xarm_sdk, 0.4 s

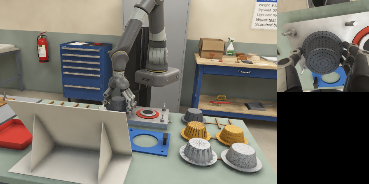R 50 -371 68, 0 0 -100, 96 28 0, 128, tips 0 -77 177, 30 69 179, 0 75 178, -30 68 179. Base. Camera 824 -1255 549, -55 77 -32, 80 60 4
arm.set_servo_cartesian([50.2, -370.6, 68.4, -179.9, 0.1, 106.5])
arm.set_gripper_position(717)
arm.move_thumb(0.0, -77.1, 176.6)
arm.move_index(30.3, 68.8, 178.7)
arm.move_middle(0.0, 74.6, 178.0)
arm.move_ring(-30.3, 68.1, 178.9)
base.move(0.0, 0.0, 0.0)

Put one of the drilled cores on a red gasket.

arm.set_servo_cartesian([50.2, -370.3, 60.7, -179.9, 0.2, 106.4])
arm.set_gripper_position(635)
arm.move_thumb(0.0, -44.6, 178.1)
arm.move_index(30.3, 52.4, 179.7)
arm.move_middle(0.0, 53.0, 180.0)
arm.move_ring(-30.3, 52.3, 179.9)
